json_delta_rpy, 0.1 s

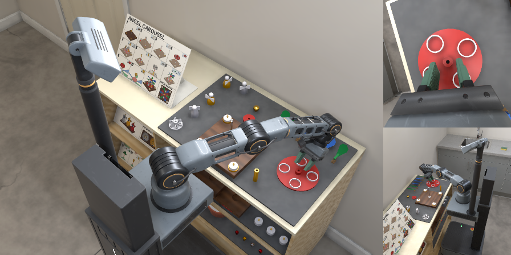R 528 -270 63, -59 6 -81, 10 99 0, 38. Base. Camera -457 -639 1421, 46 46 -76, 69 -72 -2

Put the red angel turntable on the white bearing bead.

{"arm": {"position": {"x": -4.0, "y": 0.8, "z": -7.0}}}
